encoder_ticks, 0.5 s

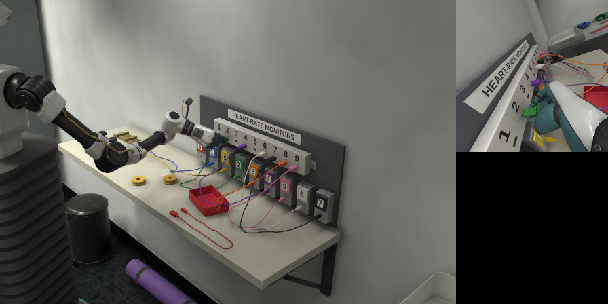R joints 18 35 73 -30 -66 149, 509 -650 1062, 77 -46 -45, -53 -85 -3, 3, tips 9 36 123, 15 62 126, 7 45 62, -11 44 55, -22 42 51. Torso joints 444. Base. Camera -1219 -1360 1829, 85 34 -41, 37 -93 1
2257,2448,2878,1708,1301,3740,3,9,36,123,15,62,126,7,45,62,-11,44,55,-22,42,51,444,0,0,2048

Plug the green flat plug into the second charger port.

2271,2443,2847,1691,1325,3751,0,19,65,109,22,29,110,7,45,63,-11,44,55,-21,42,51,444,0,0,2048
